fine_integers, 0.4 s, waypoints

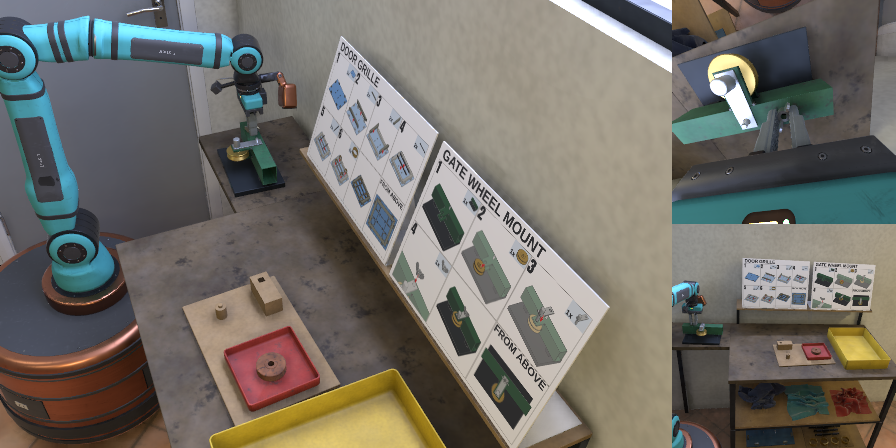R 599 -102 97, 0 0 -100, 7 100 0, 16. Base. Camera 176 -1670 1123, 30 70 -65, 92 -39 0
59910,-10194,9750,1063,31391,-67,1578,0,0,0

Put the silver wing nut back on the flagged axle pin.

59928,-10408,10624,1062,31381,-70,0,4,-2,0
